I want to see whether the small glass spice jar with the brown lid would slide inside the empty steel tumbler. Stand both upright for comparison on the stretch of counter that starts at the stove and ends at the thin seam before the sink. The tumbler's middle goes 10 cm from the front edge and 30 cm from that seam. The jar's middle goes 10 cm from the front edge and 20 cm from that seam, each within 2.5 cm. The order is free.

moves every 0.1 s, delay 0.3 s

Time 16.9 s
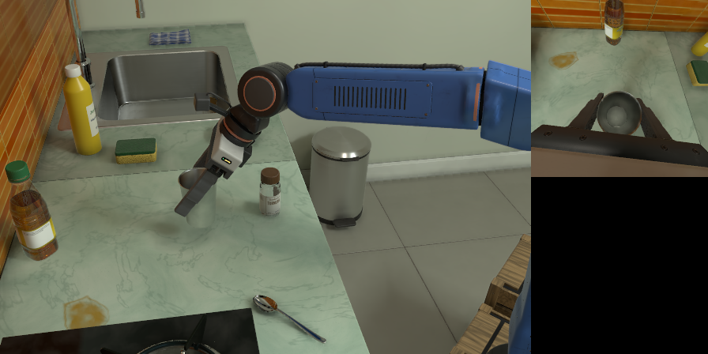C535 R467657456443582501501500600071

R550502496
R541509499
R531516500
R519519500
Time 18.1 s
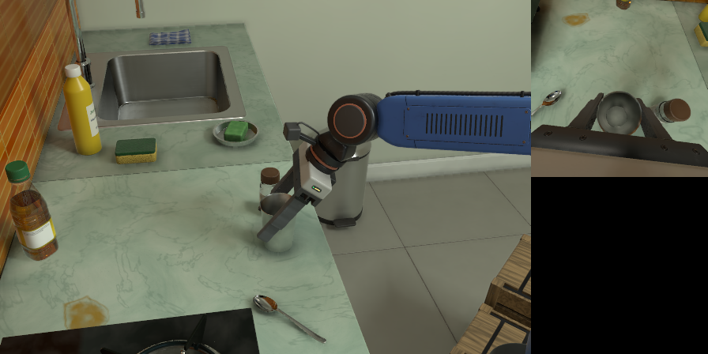C535 R499669453443582500501500600094

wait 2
R505492500
R510485500
R517473500
R523463501
R528456500
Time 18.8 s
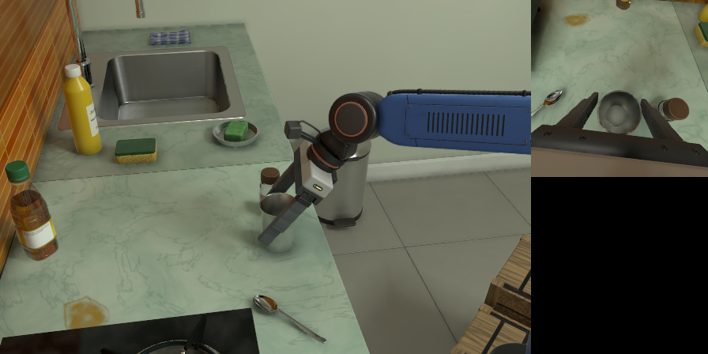C535 R501666453443582500501500600094

R528454500500500500534
R525458500
R521465500
R515474500
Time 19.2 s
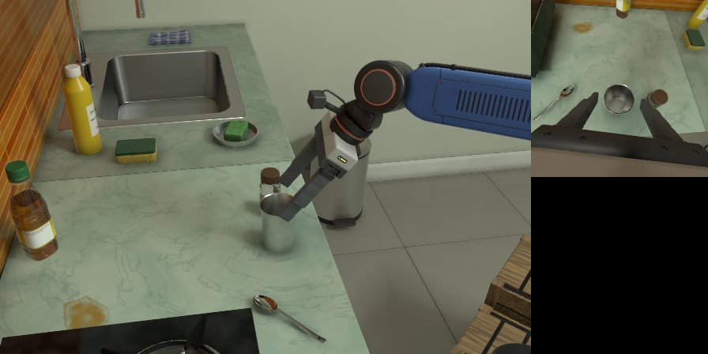C535 R512649453443582501501500600094

R509483500
R504492500
hold
hold
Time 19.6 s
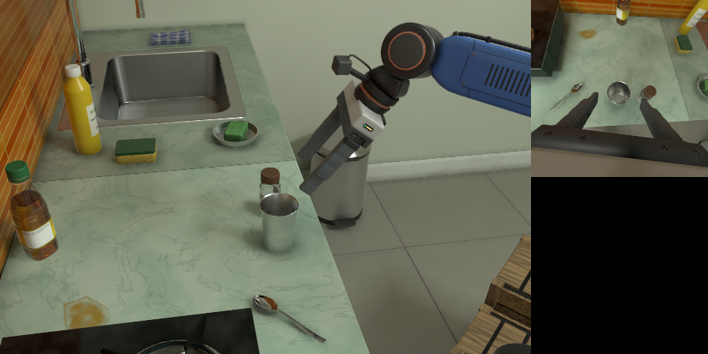C535 R518637453443582500501500600094

hold
hold
hold
hold
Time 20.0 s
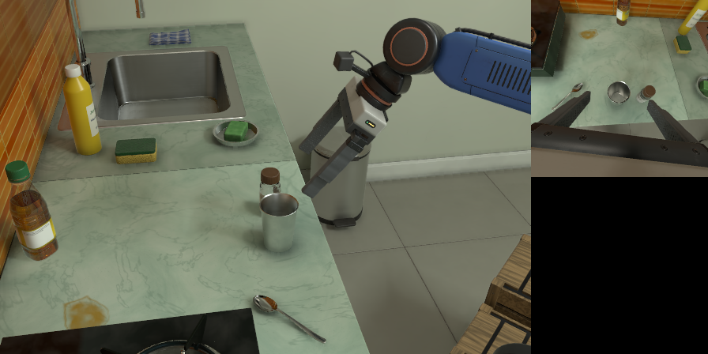C535 R518637453443582500501500600128

hold
R501498501
hold
hold
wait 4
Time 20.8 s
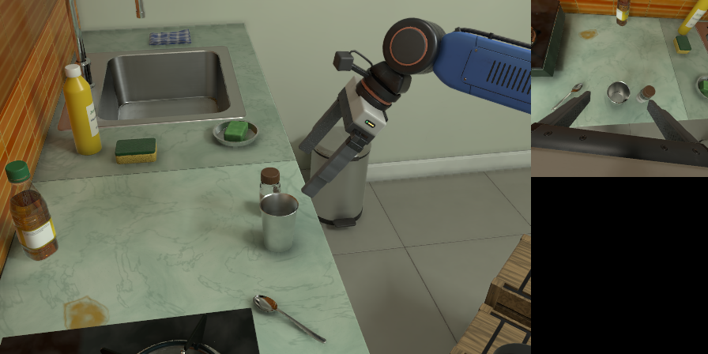C535 R518637453443582500501500600128

hold
hold
hold
hold
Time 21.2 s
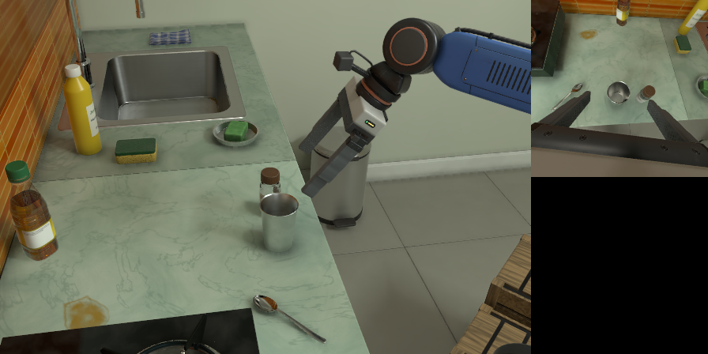C535 R518637453443582500501500600128

done
